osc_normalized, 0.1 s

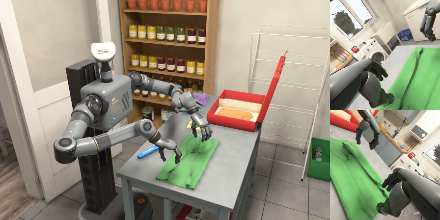R 507 -166 919, 8 2 -100, 92 38 8, 43, tips 16 17 123, 26 77 125, 6 77 125, -15 77 121. L 583 64 930, 8 -4 -100, -90 43 -9, 46, tips 17 -15 123, 26 -78 125, 6 -78 124, -15 -78 121. Base. Camera 972 -1215 1748, -38 81 -44, 91 42 -2

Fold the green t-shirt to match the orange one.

[-0.017, 0.001, 0.000, 0.007, -0.003, 0.073, 0.03, 0.000, -0.007, 0.000, 0.001, 0.010, 0.000, 0.000, 0.010, 0.000, -0.001, 0.009, 0.000, 0.033, -0.078, -0.012, 0.005, 0.012, -0.078, -0.01, 0.000, 0.000, 0.000, 0.000, 0.000, 0.000, 0.000, 0.000, 0.000, 0.000, 0.000, 0.000, 0.000, 0.000, 0.000]
